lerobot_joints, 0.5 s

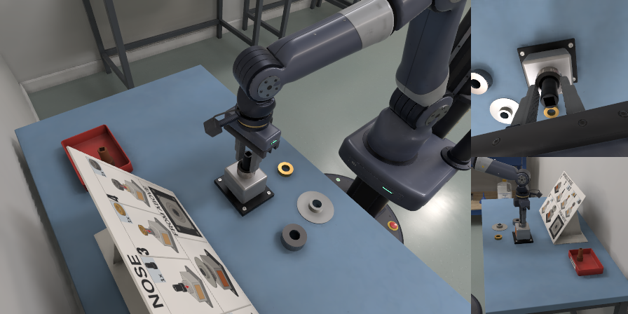R joints 15 35 71 0 74 -21, 541 -130 116, 0 0 -100, 10 -99 0, 33. Torso joints 443. Camera 837 156 612, -43 -48 -76, -78 62 6
{"j1.pos": 15.1, "j2.pos": 35.0, "j3.pos": 71.3, "j4.pos": -0.1, "j5.pos": 73.8, "j6.pos": -20.9, "grip.pos": 30, "t1.pos": 442.7}

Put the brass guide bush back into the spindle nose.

{"j1.pos": 15.2, "j2.pos": 33.1, "j3.pos": 68.9, "j4.pos": -0.1, "j5.pos": 77.8, "j6.pos": -26.2, "grip.pos": 30, "t1.pos": 442.8}
